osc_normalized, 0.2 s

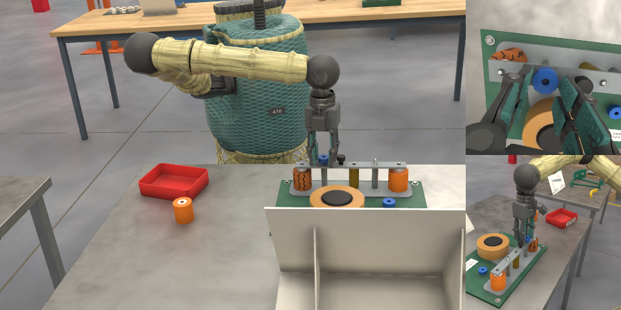R 736 -23 106, 0 -1 -100, 55 83 -1, 36. Camera 1927 -449 754, -89 14 -44, 20 97 -10

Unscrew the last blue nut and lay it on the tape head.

[-0.025, -0.028, 0.000, -0.002, -0.008, -0.617, 0.20]
